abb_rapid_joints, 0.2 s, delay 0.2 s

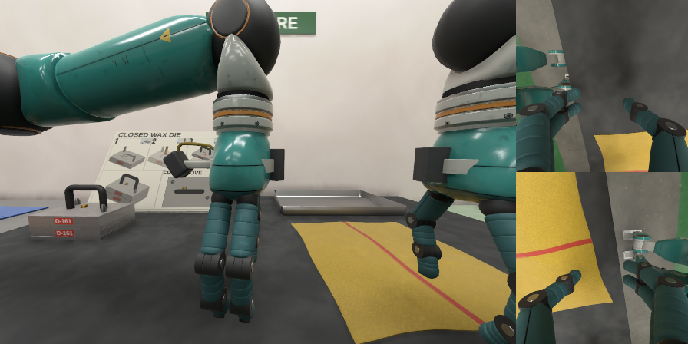R joints 96 67 -71 129 93 -86 -97, 371 -151 53, -1 0 -100, -100 -1 1, 60, tips 0 -39 146, 12 38 147, -12 38 147. L joints 93 46 -63 122 -92 97 95, 364 58 52, -2 0 -100, 100 0 -2, 59, tips 0 39 145, 12 -38 147, -12 -38 147. Torso joints 437. Base. Camera 193 15 179, 98 16 -10, 16 -99 0
T_ROB_R: MoveAbsJ [96.4,67.0,-71.4,129.0,92.7,-85.9,-96.8], vmax, fine, tool0;
T_ROB_R: g_MoveTo 59.6;
T_ROB_R: Set_thumb [0.0,-38.9,145.7];
T_ROB_R: Set_index [11.5,37.8,146.7];
T_ROB_R: Set_middle [-11.5,37.8,146.7];
T_ROB_L: MoveAbsJ [92.7,45.8,-62.9,121.7,-91.9,97.4,94.7], vmax, fine, tool0;
T_ROB_L: g_MoveTo 59.1;
T_ROB_L: Set_thumb [0.0,38.6,145.4];
T_ROB_L: Set_index [11.5,-37.5,146.5];
T_ROB_L: Set_middle [-11.5,-37.6,146.8];
Set_torso [437.4];
Set_base [0.0,0.0,0.0];

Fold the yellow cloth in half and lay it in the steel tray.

T_ROB_R: MoveAbsJ [96.4,67.0,-71.4,128.8,92.7,-85.8,-97.0], vmax, fine, tool0;
T_ROB_R: g_MoveTo 59.8;
T_ROB_R: Set_thumb [0.0,-39.2,145.7];
T_ROB_R: Set_index [11.5,38.2,146.7];
T_ROB_R: Set_middle [-11.5,38.2,146.7];
T_ROB_L: MoveAbsJ [92.7,45.7,-62.9,121.5,-91.8,97.4,94.6], vmax, fine, tool0;
T_ROB_L: g_MoveTo 59.8;
T_ROB_L: Set_thumb [0.0,38.9,145.4];
T_ROB_L: Set_index [11.5,-38.5,146.4];
T_ROB_L: Set_middle [-11.5,-38.5,146.8];
Set_base [32.5,-49.0,2.2];
